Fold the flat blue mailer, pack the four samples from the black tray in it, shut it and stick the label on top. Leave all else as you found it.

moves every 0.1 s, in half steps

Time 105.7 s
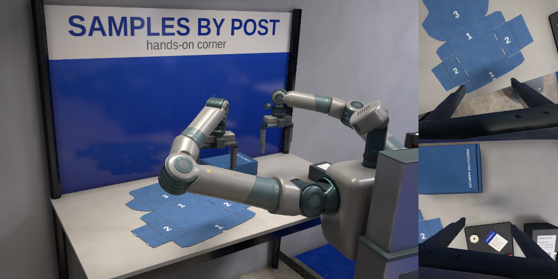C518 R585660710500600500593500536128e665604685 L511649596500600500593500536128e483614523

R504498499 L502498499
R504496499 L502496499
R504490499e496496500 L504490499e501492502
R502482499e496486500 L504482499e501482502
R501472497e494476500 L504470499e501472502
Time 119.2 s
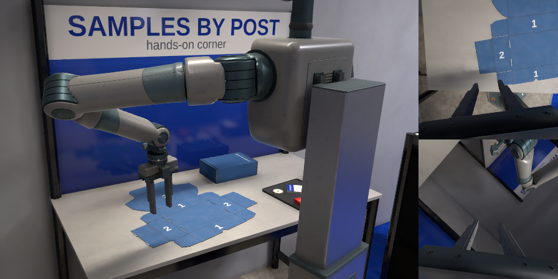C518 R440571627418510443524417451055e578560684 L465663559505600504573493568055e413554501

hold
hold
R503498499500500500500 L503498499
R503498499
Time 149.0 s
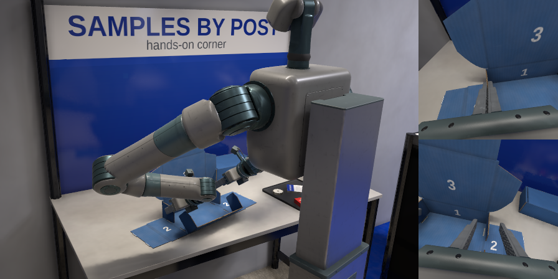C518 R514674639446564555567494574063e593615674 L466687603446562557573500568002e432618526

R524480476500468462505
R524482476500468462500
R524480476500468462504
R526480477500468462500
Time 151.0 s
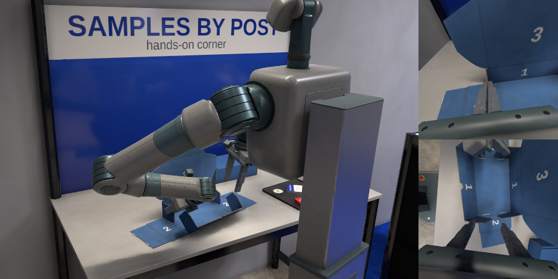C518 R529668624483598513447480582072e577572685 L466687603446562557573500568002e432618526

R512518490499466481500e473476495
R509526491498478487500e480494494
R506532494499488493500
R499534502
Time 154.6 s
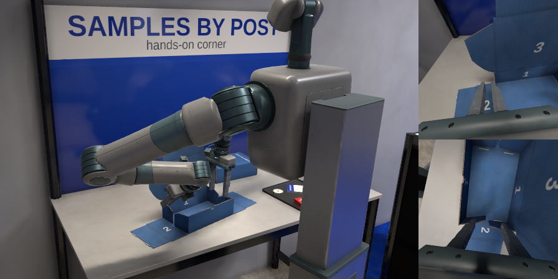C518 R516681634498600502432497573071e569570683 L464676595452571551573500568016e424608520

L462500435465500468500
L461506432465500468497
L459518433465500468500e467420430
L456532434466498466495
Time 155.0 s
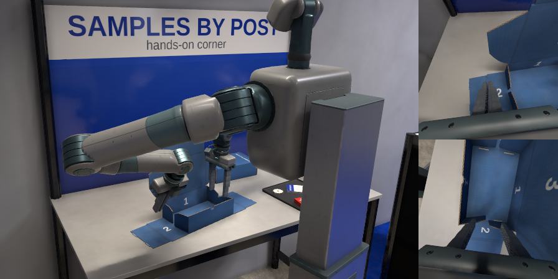C518 R516681634498600503432497573071e569570683 L457677584467587535573501568004e418595507

L453542435464498465500
L451550434464498465500
L450550435465500468500
L450550435465500468500
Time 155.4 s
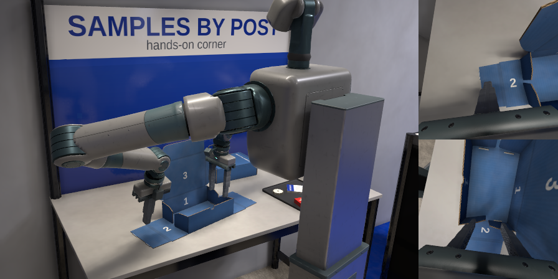C518 R516681634498600503432497573071e569570683 L450684574482597519573500568000e415586498

L456542445470500471500
L467534455476500476500e497482494
L481520472485500485500
L490510485
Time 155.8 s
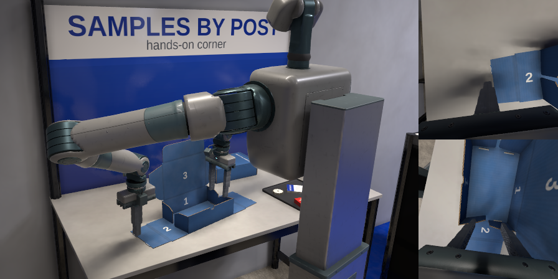C518 R516681634498600503432497573071e569570683 L443691565498600503573500568000e414583495

hold
hold
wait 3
L504500502
hold
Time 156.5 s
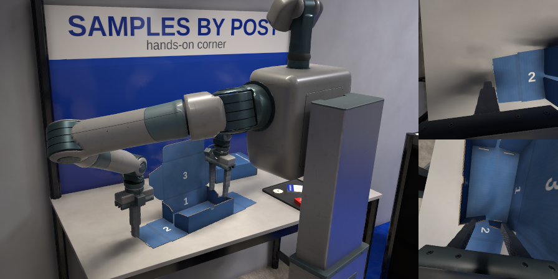C518 R516681634498600503432497573071e569570683 L442692564499600501573500568000e414582495

hold
L501498503
hold
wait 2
L507516499498498499500
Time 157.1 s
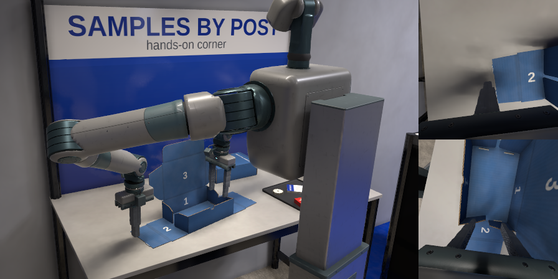C518 R516681634498600503432497573071e569570683 L442692564499600501573500568000e414583496

L510532498
L512538499
L510532503
L512518511
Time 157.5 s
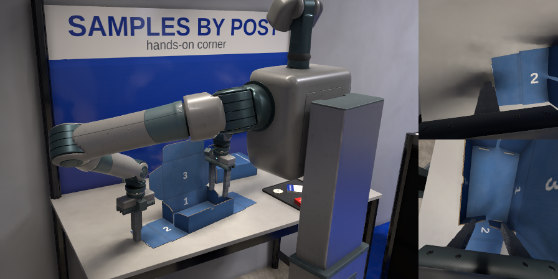C518 R516681634498600503432497573071e569570683 L443697564500600500573500569000e415586497

L517508516
L515500515503500499500
L511494510504500497500
L508486506509500491500
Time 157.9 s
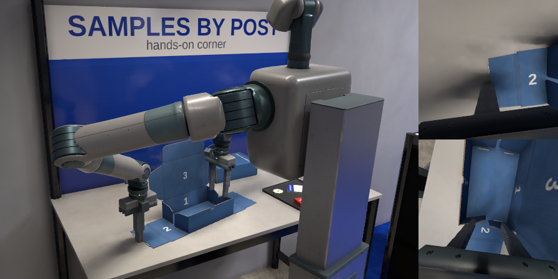C518 R516681634498600503432497573071e569570683 L445698566500600500572500569000e415587499

L510476507512500486500
L512462511517500482500
L517454516520500479500
L523448521522500480500e498472456
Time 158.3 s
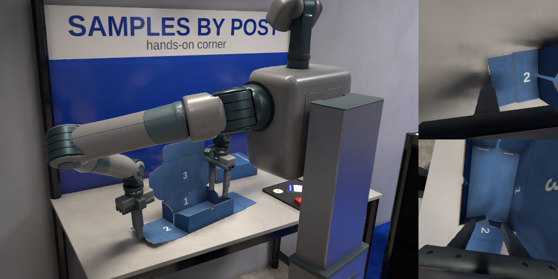C518 R516681634498600503432497573071e569570683 L445694566508599507572489569000e415584492

L531448528520500479500e498476465
L535452532518502483500
L539458537516502483500
L535472532515500485500
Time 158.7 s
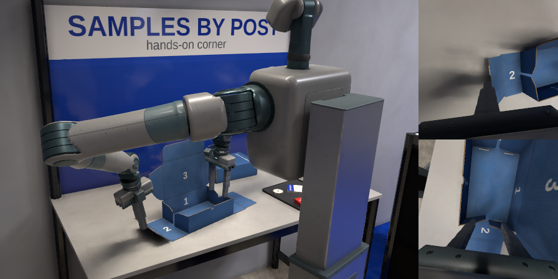C518 R516681634498600503432497573071e569570683 L449686570518597517570475567000e415581487

L524482524
L497482496503500499500
L471480473494500508500
L461498463489500512500
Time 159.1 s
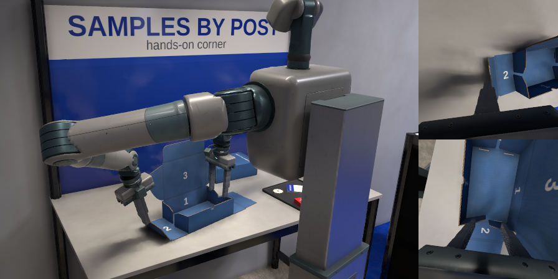C518 R516681634498600502432497573071e570570683 L451683571521596520569471566000e415580485

L462526464489500512500
L470552471491500509500
L476564474492500507500e502520513
L485568485494500508500e501524528
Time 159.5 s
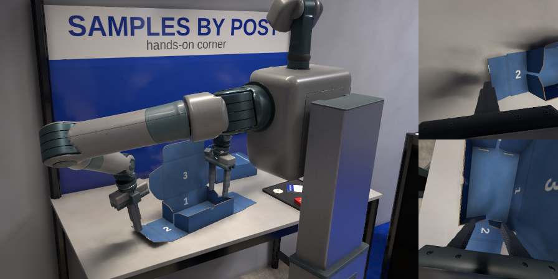C518 R516681634498600502432497573071e570570683 L444688565515598514571479567000e415581484

L497566494494500508500e501528537
L502548501e502528530
hold
L502506501499500502500
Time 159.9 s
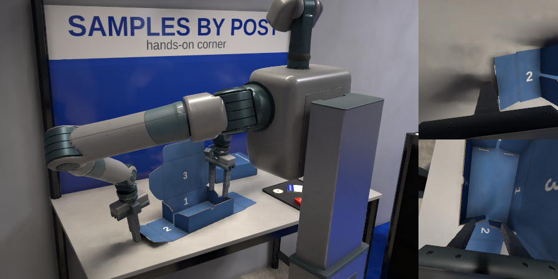C518 R516681634498600502432497573071e570570683 L443697564512599511572484568000e415585488

L502500501499500502500
L502498501
hold
L507498508504500497500
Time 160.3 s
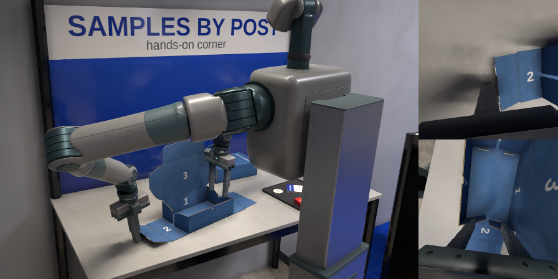C518 R516681634498600502432497573071e569570683 L443698564511599511572484568000e415585488

L519498519510500489500
L529490527517500480500
L531470528526500473500
L532452530529500470500
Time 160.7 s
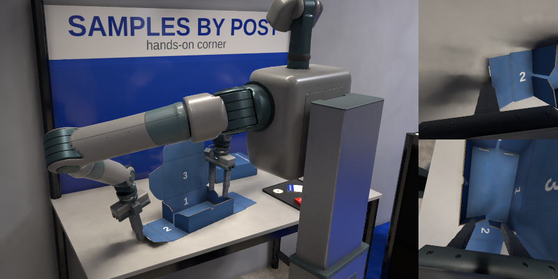C518 R516681634498600502432497573071e569570683 L446696567520596518570473566000e416585485

L539442537529500470500
L548450546524500476500
L551466549e498502512
L546492545e496510534
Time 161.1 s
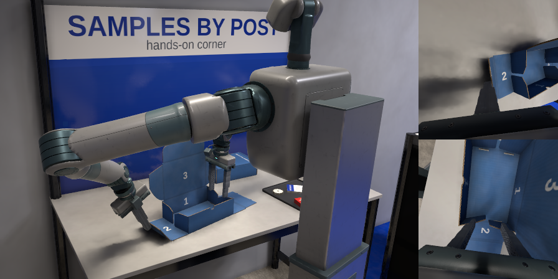C518 R516681634498600502432497573071e570570683 L453688573533589531565454561000e416584481

L536520535e496516541
L523544521496500503500
L512558511491500509500
L507554504489500512500
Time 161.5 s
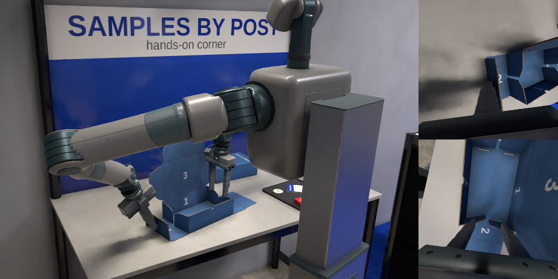C518 R516681634498600502432497573071e570570683 L457693577533589531565455561000e416587488

L505536503490500511500
L509508505495500504500
L510484507501500498500
L511460510505500496500
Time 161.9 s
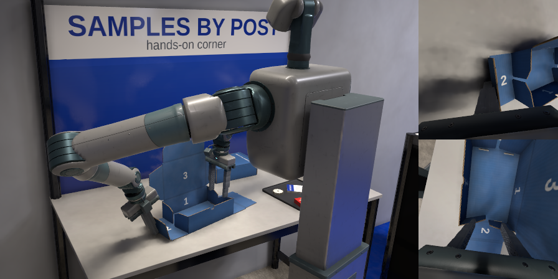C518 R516681634498600502432497573071e569570683 L457696578529592527567460563000e416589491

L518442517507500495500
L529432527507500495500
L541430538508500493500
L547440543510500489530e495488513
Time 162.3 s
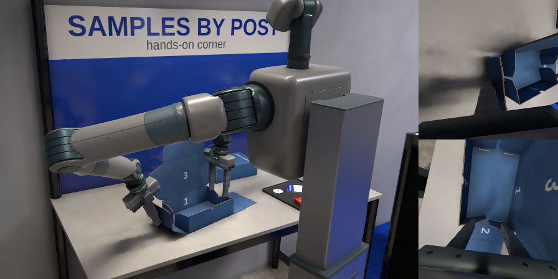C518 R516681634498600502432497573071e570570683 L459688580531590530566457562000e415586489

L546458545516500483500e499498511
L546476545519500481540
L546490545521500477530
L554488551521500477525
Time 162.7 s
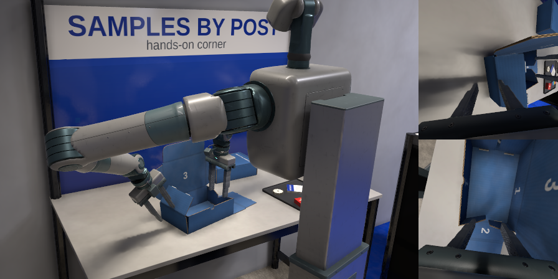C518 R516681634498600502432497573071e570570683 L468681588540583538561445557060e416586491

L566480560525500475500
L564482559
L547492543504500497500
L530504525489500512500e495494561
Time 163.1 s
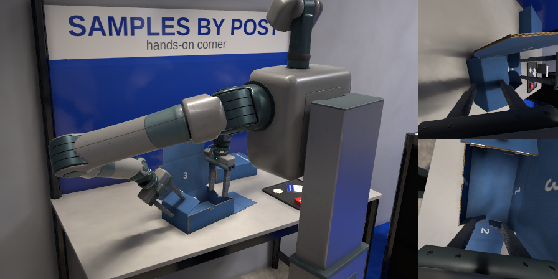C518 R516681634498600502432497573071e570570683 L476679596549574546554433551067e417591494

L516510513480500521500
L509518509475500525497
L505526507473500529500
L506534506473500529493
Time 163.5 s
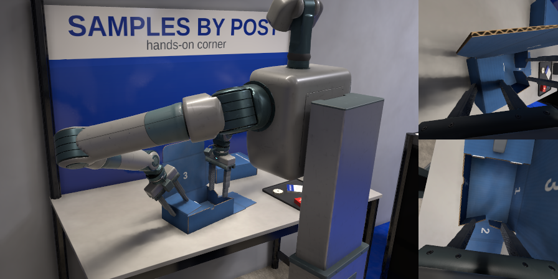C518 R516681634498600502432497573071e569570683 L479681598538585536562448558064e416589506

L503542504473500529500
L503546504478500525493
L500548500483500518500
L500550500490498511492
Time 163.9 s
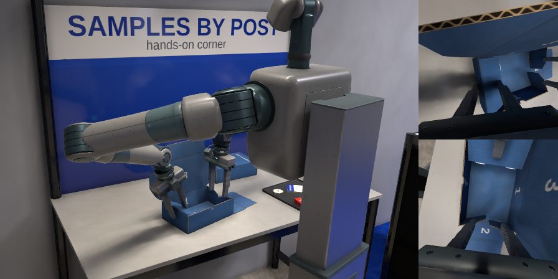C518 R516681634498600502432497573071e569570683 L478686597524594523569467564052e417590518

L499552497494498506495e510522523
L503546499491500509495e513518536
L503536499483500518500
L504526502474500527500
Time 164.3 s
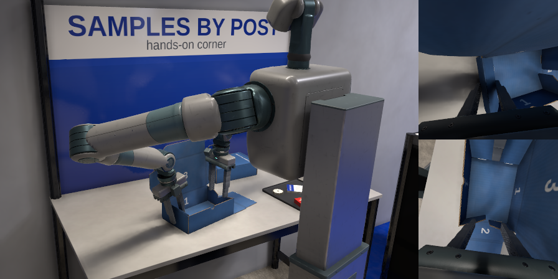C518 R516681634498600502432497573071e569570683 L477693597518597517571475566040e419593524

L504522502469500533500
L499516497479498536490
L497510494499498536500
L498504495520498535490
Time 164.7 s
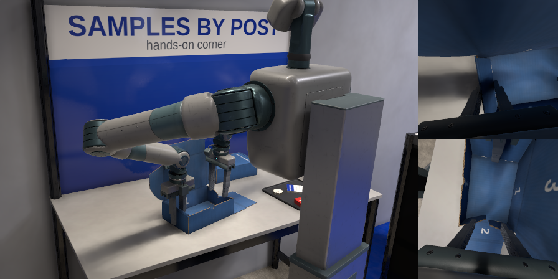C518 R516681634498600502432497573071e569570683 L477695596498600504573499569032e424593538

L496500491530500534500e506528489
L497498492535500532490e507534483
L498494490537500533500
L500492491537500533493
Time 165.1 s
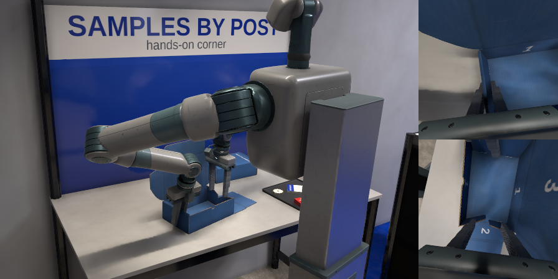C518 R516681634498600502431497573071e569570683 L475696595479595522573500569017e425599536

L498492490535500532500
L500492491529500527500e518546491
L499496493517500518500
hold
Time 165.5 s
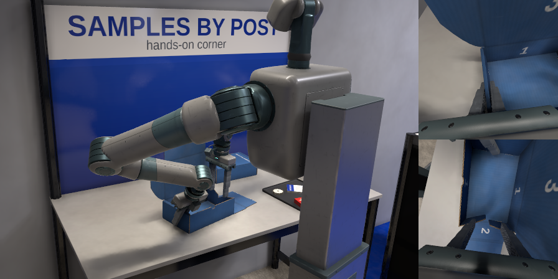C518 R516681634498600502431497572071e570570683 L475695594465585538573499569012e428607534

L500498496
hold
hold
R500500500500500500500 L500500500500500500500
